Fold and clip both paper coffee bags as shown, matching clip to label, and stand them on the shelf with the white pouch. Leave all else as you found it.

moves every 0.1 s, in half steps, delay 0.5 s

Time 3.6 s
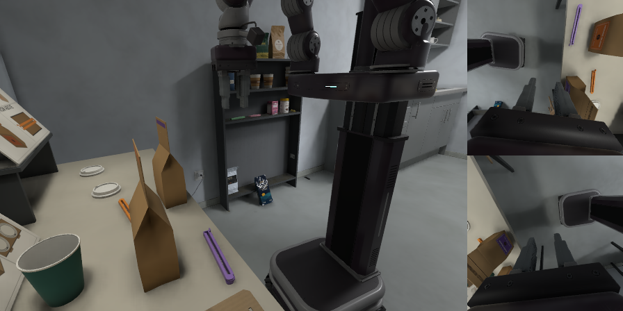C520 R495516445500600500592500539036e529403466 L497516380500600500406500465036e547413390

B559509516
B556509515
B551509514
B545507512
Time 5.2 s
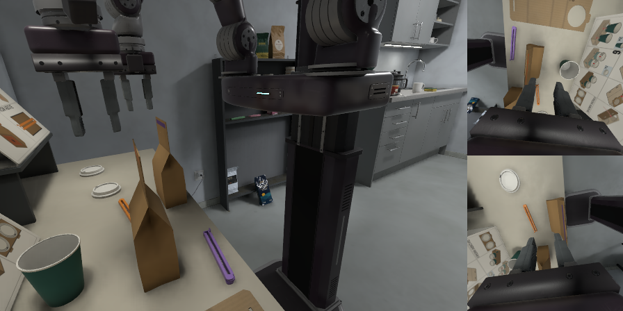C520 R441515393500600500586500551036e474403420 L451515328500600500411500454036e501413346

R505516507 L505516505
R505536511 L505536505
R505544511 L505542505
R506540513 L507538505
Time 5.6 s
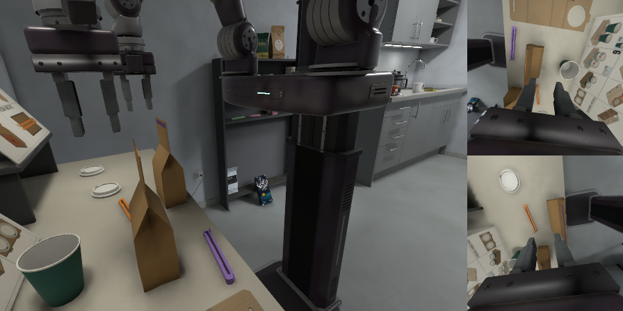C520 R440516392500600500586500551036e474403420 L450516328500600501411501454036e501413346

R516522514 L517522510498498502500
R526506515 L527506513
R528500516 L531500514
R526504515 L527502513
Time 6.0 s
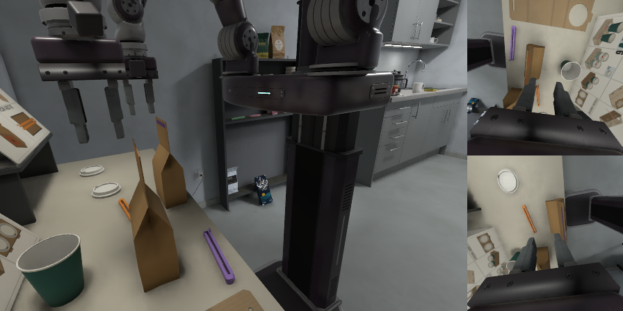C520 R441521394500600500586499551036e471406418 L451521329500600501411501454036e498416346

R521508513 L521506511
R515510510 L515510508
R513514508 L515514508
R515518508 L517518508
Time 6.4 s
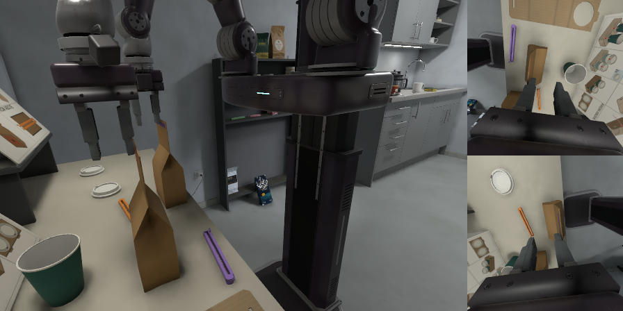C520 R445526397500600500586500551036e471406418 L456525331499600500412499453036e499415347

R515524508 L515524508
R511528507 L511528505
R509532505 L509530505
R506530503 L506532503
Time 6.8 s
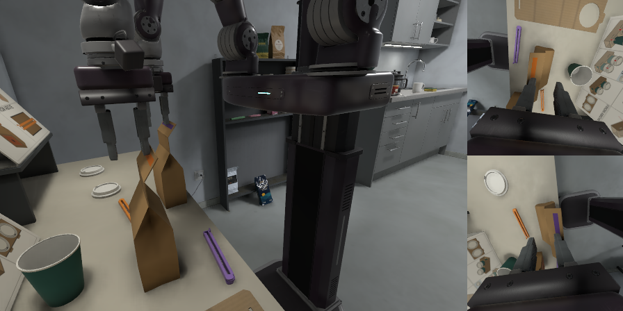C520 R449528399500600500586500551036e471407418 L459527333500600500412500453036e500415347

R500530500 L500530500
R496528498 L496528498
R496516498 L496516498
hold
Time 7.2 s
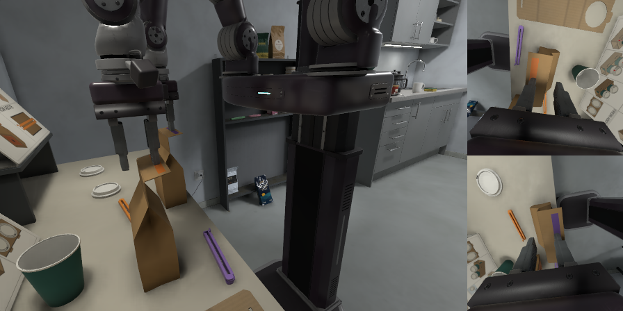C520 R451534400500600500586500551036e468411415 L461533334500600500412500453036e498418347

R502498500
R502498500500500502464 L502498502500500500464
hold
hold
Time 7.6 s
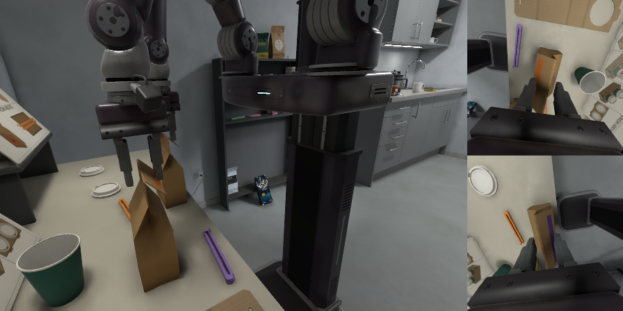C520 R451540400500600500586499551036e465415412 L461540334500600500412500453036e495422346

hold
hold
hold
hold
